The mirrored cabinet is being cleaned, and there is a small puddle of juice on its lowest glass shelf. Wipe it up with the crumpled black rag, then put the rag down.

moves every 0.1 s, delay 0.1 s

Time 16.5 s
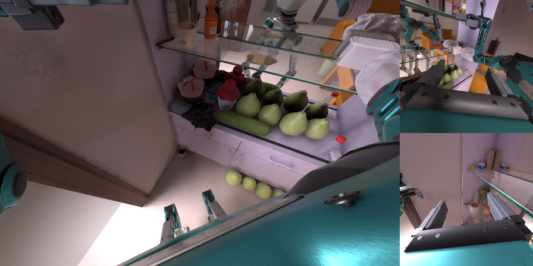C557 R551482342419507559556478580094e608551305 L481508310597507525525498403094e404566265

hold
R487498502497498499500
R467496505491495496500
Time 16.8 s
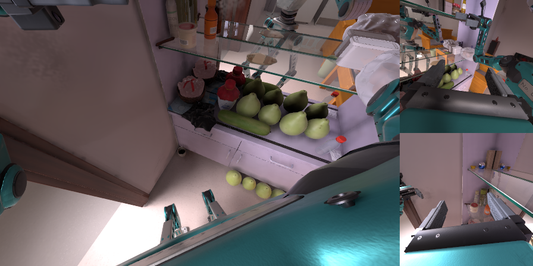C557 R550482342419507558556478580094e608551305 L481508310597507525525498403094e403566265

R457499507489494494500e521454491
R459504508489495495500e507464502
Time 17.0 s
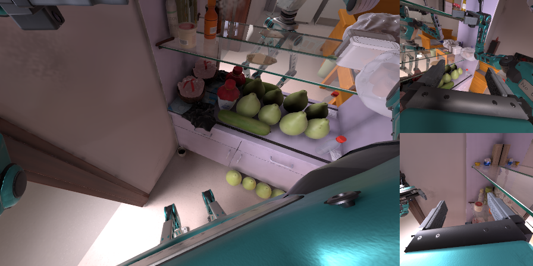C557 R539481344417518553550484585094e614539303 L481508310597507525525498403094e404566265

R461509508490495495500e487482521
R458517509491495494500
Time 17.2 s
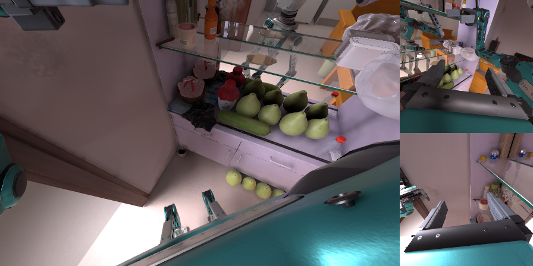C557 R531483346416525548547489588094e611534307 L481508310597507525525499403094e403566265

R456526509491495493500
R461534508492496493500
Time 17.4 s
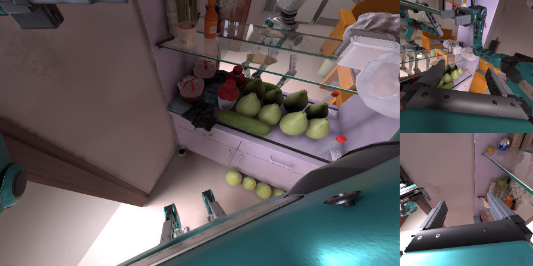C557 R523487347416531544544492590094e608533310 L482508310597507525525498403094e404566265

R467540508493497492500
R473545508494499492500
